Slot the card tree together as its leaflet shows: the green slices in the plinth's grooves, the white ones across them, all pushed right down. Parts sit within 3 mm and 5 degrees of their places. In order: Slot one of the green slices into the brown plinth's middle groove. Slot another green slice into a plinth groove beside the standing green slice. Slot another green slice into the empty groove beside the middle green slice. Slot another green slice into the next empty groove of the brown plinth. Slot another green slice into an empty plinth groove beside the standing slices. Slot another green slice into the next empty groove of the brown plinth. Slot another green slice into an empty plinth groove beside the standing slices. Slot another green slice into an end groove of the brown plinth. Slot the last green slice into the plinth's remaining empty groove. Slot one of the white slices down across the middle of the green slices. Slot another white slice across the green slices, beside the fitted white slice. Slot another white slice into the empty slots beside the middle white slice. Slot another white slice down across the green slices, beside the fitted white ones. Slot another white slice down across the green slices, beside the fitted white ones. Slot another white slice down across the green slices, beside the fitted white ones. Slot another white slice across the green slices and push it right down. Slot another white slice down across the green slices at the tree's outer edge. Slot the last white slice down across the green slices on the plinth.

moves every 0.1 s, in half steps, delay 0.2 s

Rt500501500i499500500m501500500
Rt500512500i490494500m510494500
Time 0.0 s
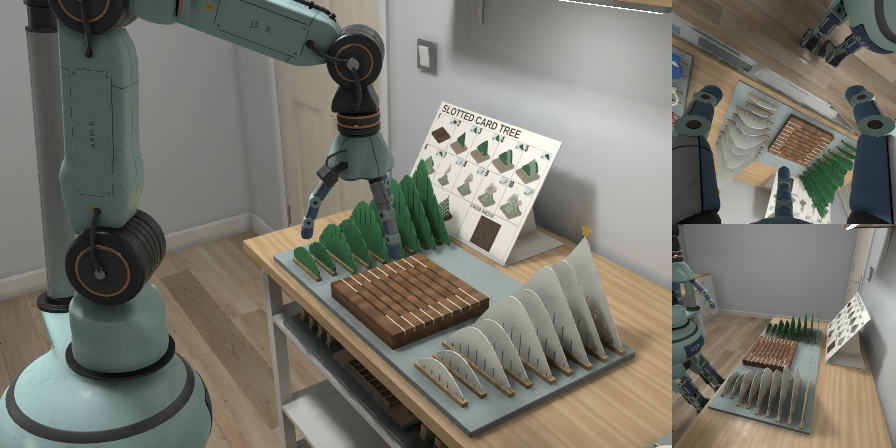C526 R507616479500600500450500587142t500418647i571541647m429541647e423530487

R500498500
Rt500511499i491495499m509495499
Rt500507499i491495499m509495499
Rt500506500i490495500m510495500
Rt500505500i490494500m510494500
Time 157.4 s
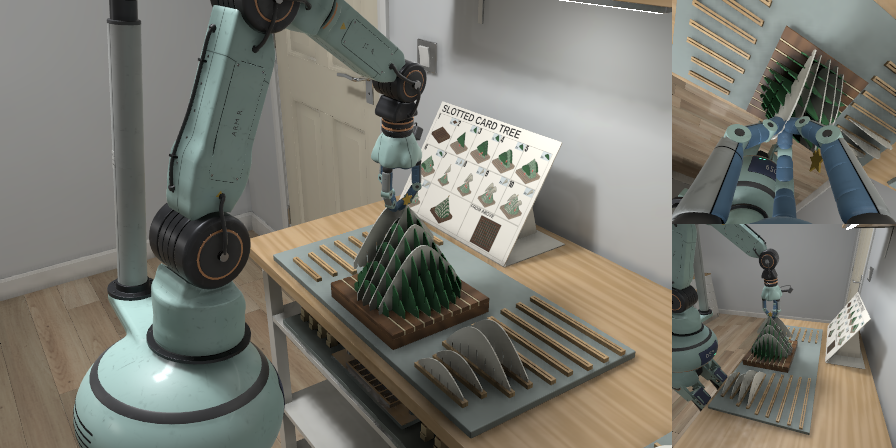C526 R524645564497600507550508414000t500492647i506505646m494505646e472536511

hold
hold
R499504504493500496500
R501508506483500492500
R499514506478500491500
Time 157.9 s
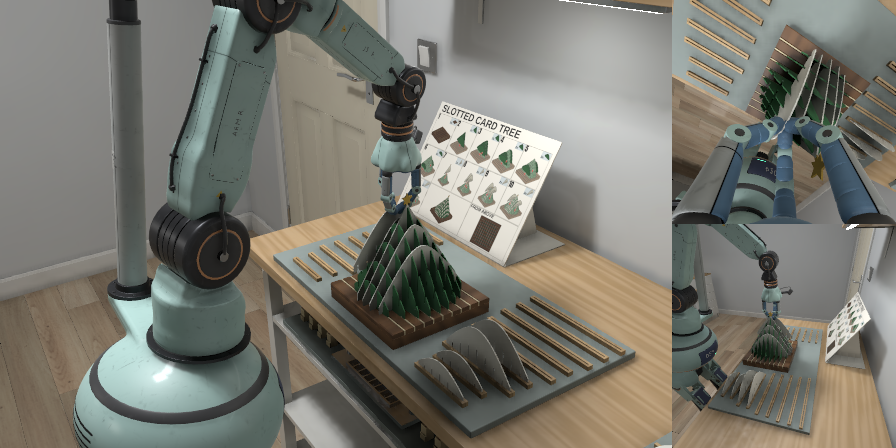C526 R524646564497600506550507414000t500492647i506505646m494505646e472536512

R497520503478500489500
R499520504484500490500
R500514502489500493500t500507496i492494495m508494495
R500508500495500497500t500503499i497498499m503498499
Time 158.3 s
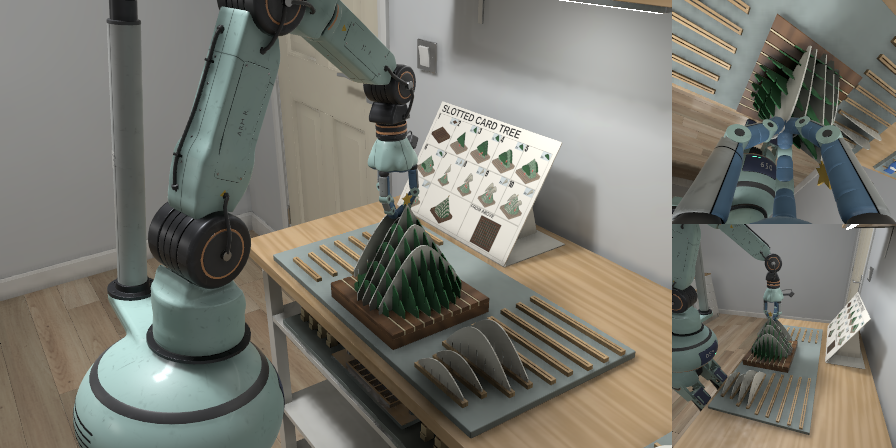C526 R524650565505600491550490414000t500492647i506505646m494505646e474539517

Rt500499500i501501500m499501500
Rt500497500i503502500m497501500
Rt500495499i504502499m496502499
Rt500493499i507502499m493502499
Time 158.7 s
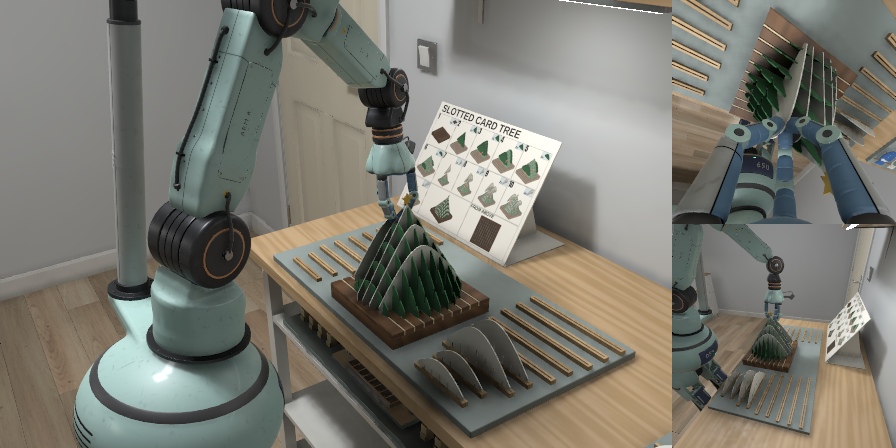C526 R524651565507599488550486414003t500490647i507506647m493506647e474539518

Rt500495500i505501500m495502500
Rt500498500m497501501
Rm499500501
hold
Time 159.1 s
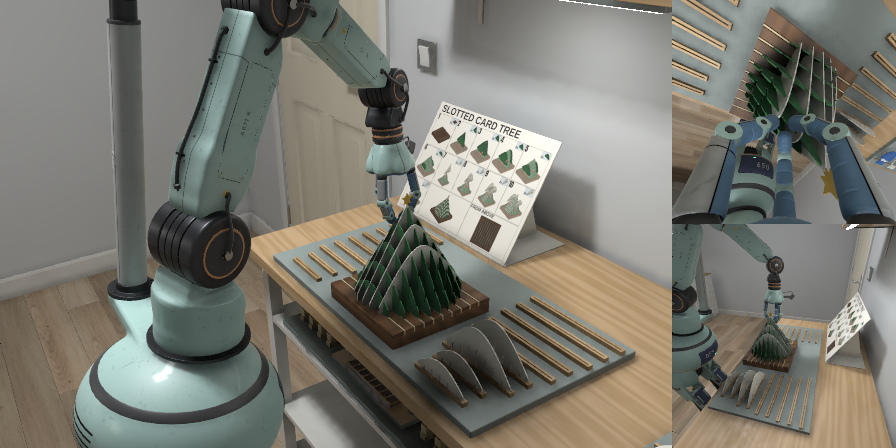C526 R524651565507599488550486414015t500484647i513508646m487508646e474539518

hold
R497510505489500493500
R494520509480500487500
R493524513479498485500
R493522513481498485500
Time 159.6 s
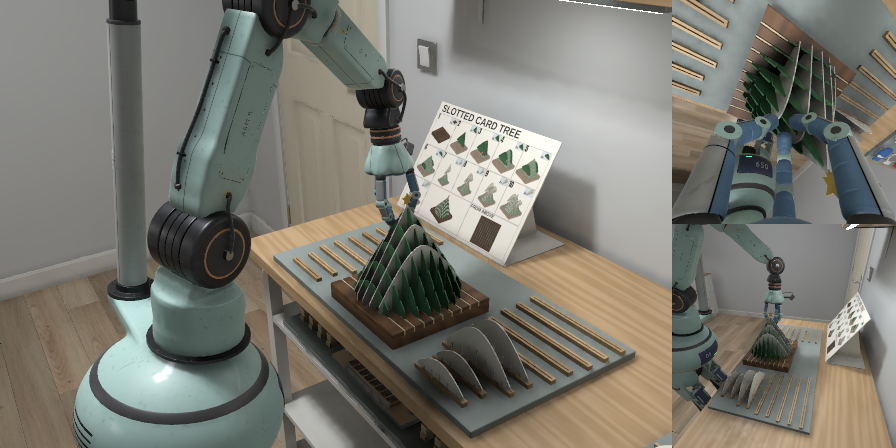C526 R523653566511598481549478416015t500484647i513508646m487508647e475541522

R494518507488500491500
R498514501
R500508500
R500502500
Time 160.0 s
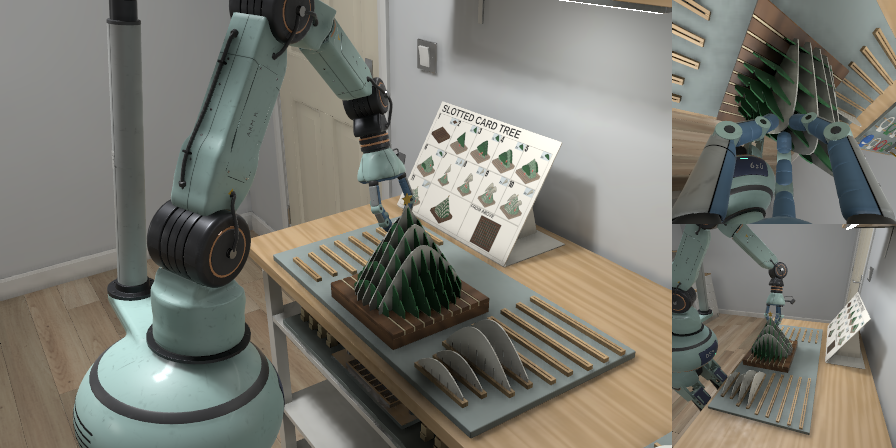C526 R523657567518594472547467419015t500484647i513508646m487508647e476544527

R500490500
R499472498500498500500t500498500i502501500m498500500
R492448490501490502500m498501500
R482430479503480503500
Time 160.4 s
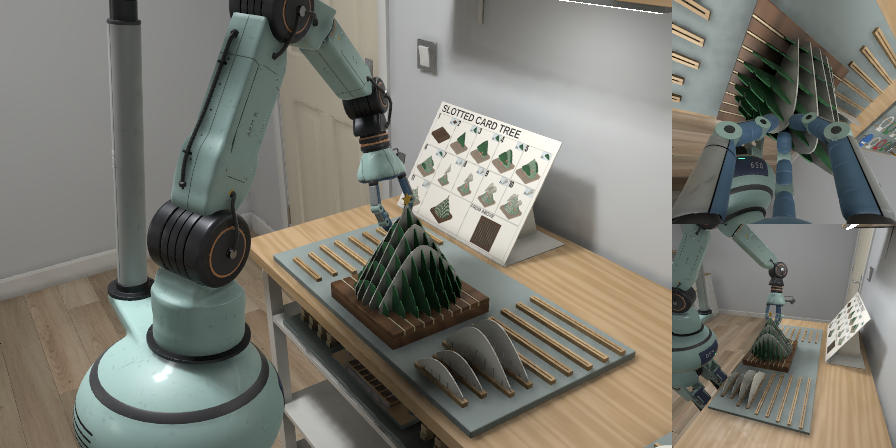C526 R523654567518594472548467419016t500484647i514508646m486508647e475543526

R476424464505472503500
R475428449505466505500
R485442439505466505500
R497458434504466507500
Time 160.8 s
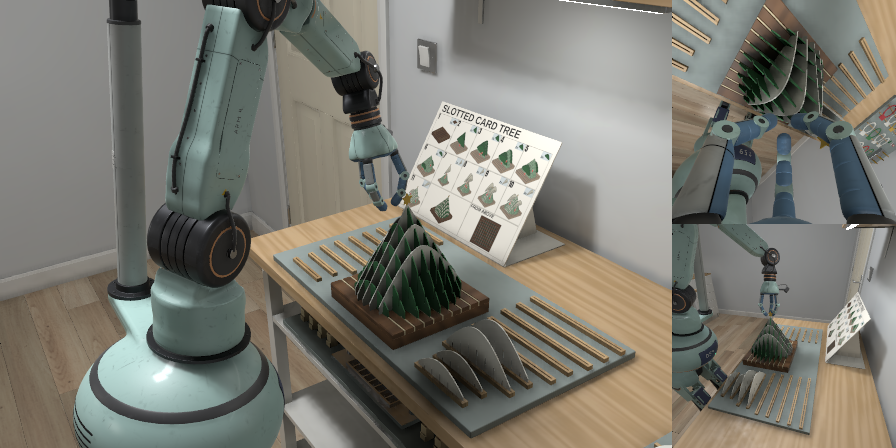C526 R518639560521596479564471429020t500482647i515509646m485509647e465534510

R512474431503466507500
R524488432503466507500
R533500436503464507500
R537506439503464507500
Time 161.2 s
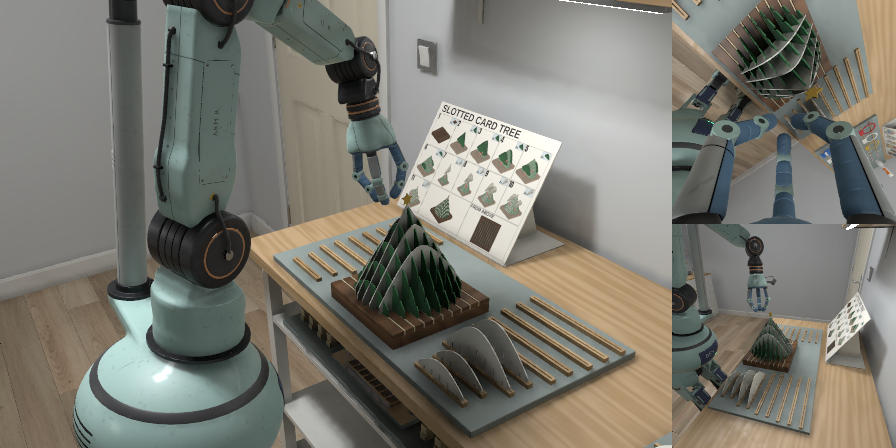C526 R520632545520597488582477447020t500482647i515509646m485509647e456530496

R538514441503464507500
R539518445501464506500
R541522448501464506500
R543524448501464506500
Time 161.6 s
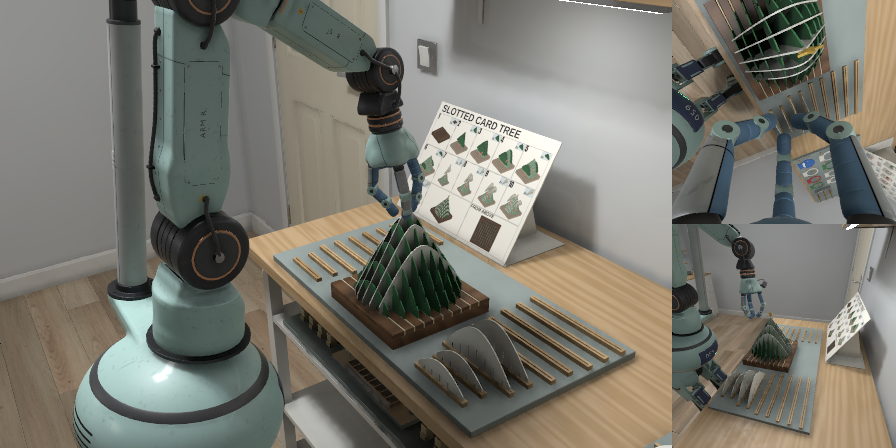C526 R528635532517598495594482471020t500482647i515509646m485509647e454530495

R542528450501464506500
R542530452499464506500
R540536452498464508500
R539540454498466508500
